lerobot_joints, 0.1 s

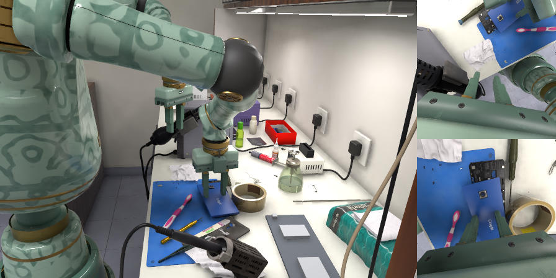R joints 83 12 -118 86 -123 70 -23, 427 -47 792, 1 0 -100, 100 -8 1, 36. L joints 103 32 -120 121 103 -77 54, 365 129 922, 0 1 -100, -84 -54 0, 30. Torso joints 357. Base. Camera 150 -737 1234, 32 87 -37, 94 -34 2
{"right_j1.pos": 82.9, "right_j2.pos": 12.2, "right_j3.pos": -117.8, "right_j4.pos": 86.3, "right_j5.pos": -122.9, "right_j6.pos": 69.8, "right_j7.pos": -23.3, "right_grip.pos": 33, "left_j1.pos": 103.2, "left_j2.pos": 32.2, "left_j3.pos": -119.8, "left_j4.pos": 121.5, "left_j5.pos": 103.1, "left_j6.pos": -76.8, "left_j7.pos": 54.1, "left_grip.pos": 28, "t1.pos": 356.9, "forward.pos": 0.0, "left.pos": 0.0, "turn_left.pos": 0.0}

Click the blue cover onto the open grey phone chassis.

{"right_j1.pos": 82.3, "right_j2.pos": 12.3, "right_j3.pos": -118.0, "right_j4.pos": 85.8, "right_j5.pos": -123.1, "right_j6.pos": 69.4, "right_j7.pos": -23.4, "right_grip.pos": 33, "left_j1.pos": 103.2, "left_j2.pos": 32.2, "left_j3.pos": -119.8, "left_j4.pos": 121.5, "left_j5.pos": 103.1, "left_j6.pos": -76.8, "left_j7.pos": 54.1, "left_grip.pos": 28, "t1.pos": 356.9, "forward.pos": 0.1, "left.pos": 0.0, "turn_left.pos": 0.0}
